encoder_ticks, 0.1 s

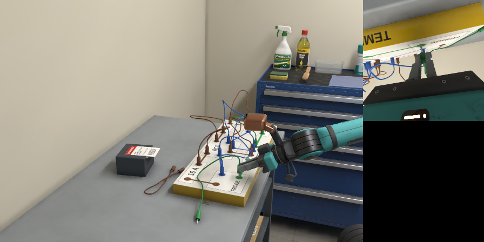R joints 1 -35 141 -50 22 58, 482 -69 80, 82 -30 -48, 34 94 0, 12. Base. Camera 721 1123 703, -3 -93 -35, -100 4 -1
2056,1651,3648,1477,2299,2703,12,0,0,2048

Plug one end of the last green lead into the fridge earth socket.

2056,1653,3654,1464,2294,2718,0,0,0,2048
